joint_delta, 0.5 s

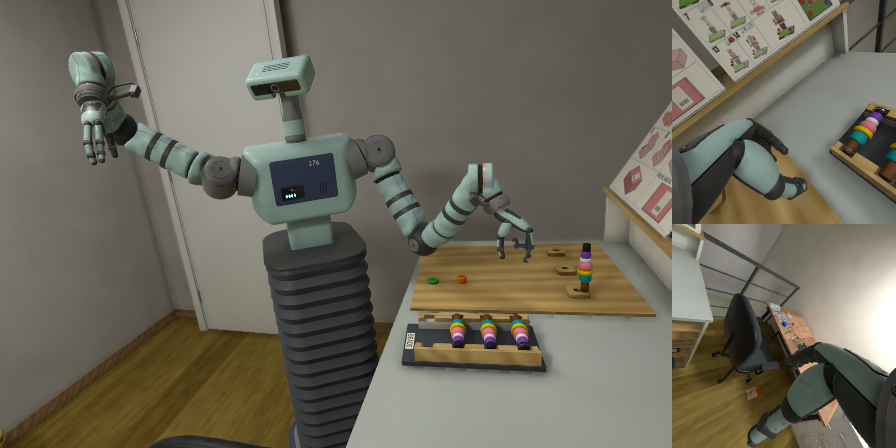R joints 39 127 -9 101 149 -92 42, 339 -422 513, 0 0 -100, 100 0 0, 81, tips 13 -10 103, 18 89 104, 3 90 105. L joints 24 14 31 114 49 -136 83, 442 431 156, 14 -23 -96, -60 -80 10, 24, tips 13 -14 104, 12 -65 106, 5 -37 62. Torso joints 399. Base. Camera 1279 -111 565, -95 15 -29, 19 97 -13

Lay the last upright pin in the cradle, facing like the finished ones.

R500500500500500500500500 L470627713361697676308501t500500500i500500500m500500499 B500500500
